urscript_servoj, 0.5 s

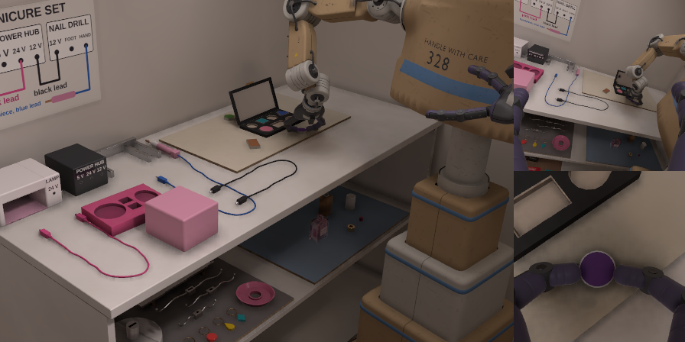R joints 18 81 -80 117 -75 -51 -14, 9 -578 14, -29 -51 -81, -87 50 0, 26, tips 0 -23 130, 0 19 130. L joints 77 74 -80 123 -8 38 -166, 341 138 422, 6 -100 -7, -92 -8 38, 126, tips 0 75 146, 0 -74 147. Torso joints 560. Base. Camera 1426 796 845, -60 -67 -45, -75 66 3
servoj([0.3118, 1.4129, -1.4029, 2.0421, -1.3048, -0.8851, -0.2445]) # right
rq_move(203) # right
set_thumb([0.000, -0.023, 0.130]) # right
set_index([0.000, 0.019, 0.130]) # right
servoj([1.3517, 1.2982, -1.4034, 2.1407, -0.1400, 0.6660, -2.9049]) # left
rq_move(0) # left
set_thumb([0.000, 0.075, 0.146]) # left
set_index([0.000, -0.074, 0.147]) # left
set_torso([0.560])
set_base([0.000, 0.000, 0.0000])

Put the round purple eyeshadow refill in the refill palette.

servoj([0.3273, 1.4466, -1.3891, 2.0870, -1.3456, -0.8699, -0.2235]) # right
rq_move(233) # right
set_thumb([0.000, -0.019, 0.129]) # right
set_index([0.000, 0.014, 0.128]) # right
set_base([0.000, 0.000, 0.0002])
